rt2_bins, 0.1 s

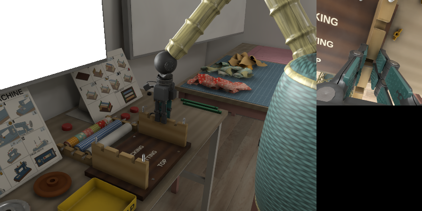R 607 -34 863, 1 -2 -100, 12 -99 2, 18. Base. Camera 19 851 1394, 52 -75 -41, -81 -58 4

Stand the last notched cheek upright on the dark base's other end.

0 128 128 127 128 128 128 173 128 128 128
